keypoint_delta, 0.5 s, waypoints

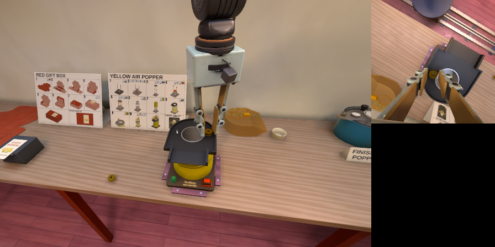R 63 345 413, 0 100 0, -98 0 -21, 33. Base. Camera 545, -2 62 78, 100 3 0

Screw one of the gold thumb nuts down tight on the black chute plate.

R500500500467500492532500506 B500500500
